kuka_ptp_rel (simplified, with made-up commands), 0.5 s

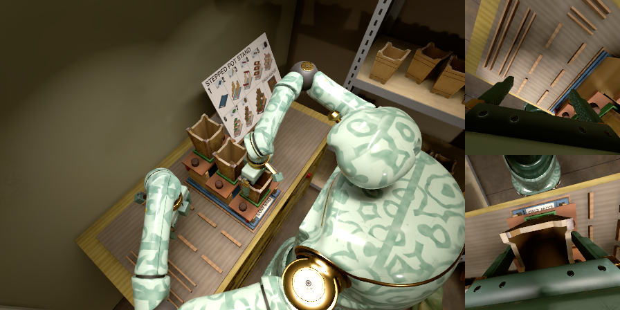R joints 110 13 -96 115 129 -99 131, 356 2 986, -1 -1 -100, 0 100 -1, 110. L joints 85 52 -65 110 137 -134 -55, 466 262 1004, 0 0 -100, 34 -94 0, 110. Torso joints 296. Base. Camera 148 371 1739, 37 -44 -82, -79 -61 -3

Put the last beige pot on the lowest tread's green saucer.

R: PTP_REL {A1 1.95, A2 -0.07, A3 0.77, A4 -0.45, A5 2.53, A6 -0.54, A7 -0.28}
L: PTP_REL {A1 -0.01, A2 0.04, A3 0.01, A4 0.06, A5 -0.01, A6 0.02, A7 0.00}
